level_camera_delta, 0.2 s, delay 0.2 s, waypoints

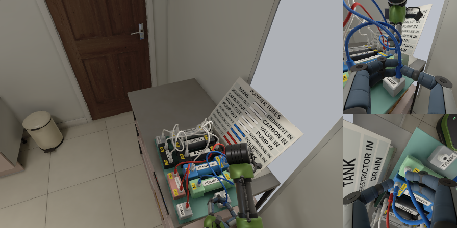R 298 776 461, 8 99 11, -63 14 -77, 23, tips 0 -20 130, 12 19 131, -12 20 131. L 224 780 313, 51 1 86, 86 4 -51, 4, tips 0 10 125, 12 -10 130, -12 -12 131. Base. Camera 1757, 1 70 72, 100 -1 0

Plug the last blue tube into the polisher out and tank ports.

R507504509500500500499t500500500i500500500m500497499 L500499500500500500496t500482487i500518489m500519488 B500500500
